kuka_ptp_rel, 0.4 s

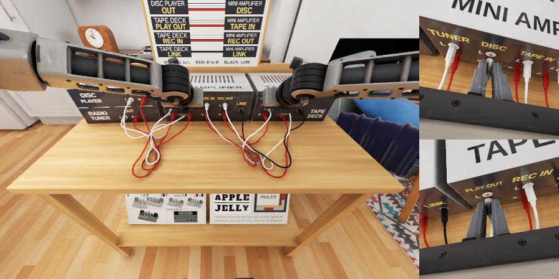R joints 115 45 -122 104 -124 52 77, 593 -215 82, 74 -1 -68, -2 -100 0, 11. L joints 109 21 -114 95 -123 62 87, 597 65 81, 74 0 -68, -1 -100 -1, 10. Torso joints 222. Base. Head -1 41. Camera 123 -1 343, 76 -1 -66, -2 -100 0

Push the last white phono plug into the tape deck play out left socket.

R: PTP_REL {A1 -1.03, A2 -1.37, A3 0.46, A4 -3.47, A5 1.29, A6 -1.26, A7 -1.92}
R: GRIP(0.0)
L: PTP_REL {A1 -0.85, A2 -0.98, A3 0.23, A4 -3.53, A5 0.80, A6 -1.30, A7 -2.24}
L: GRIP(0.0)
SET_base({forward -0.5, left 0.0, turn_left 0.00})
